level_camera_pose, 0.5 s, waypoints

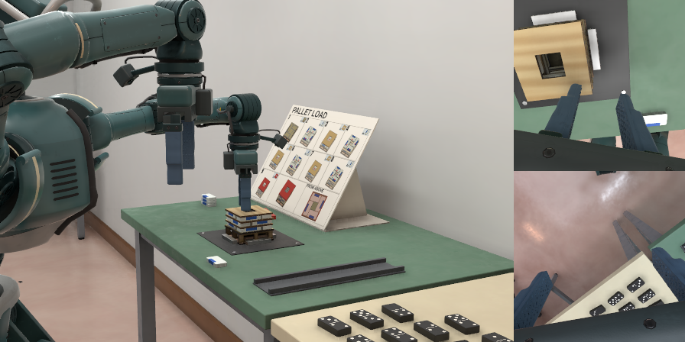R -109 184 1024, 0 100 0, 5 0 100, 110. L -28 355 1550, 1 100 -1, 11 -1 -99, 40. Base. Camera 456, 0 18 98, 100 0 0
R473546506500600500505500600110 L493589638501600499511499401040 B500500500

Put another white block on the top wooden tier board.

L480600615501600500428500431040
